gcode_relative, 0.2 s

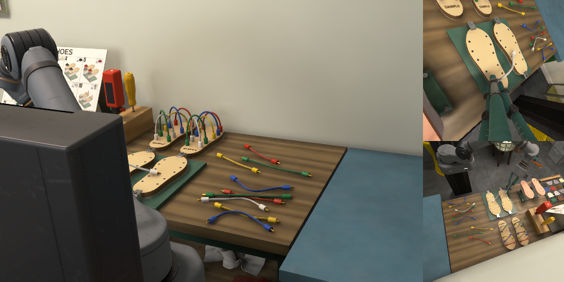R 462 377 66, 29 -51 -81, 23 -79 58, 13. Base. Camera -456 -423 598, 82 42 -39, 44 -90 -6

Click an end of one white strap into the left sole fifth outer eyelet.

G91 G1 X0.7 Y0.4 Z-5.4 A-0.8 B1.4 C0.1 S0.1
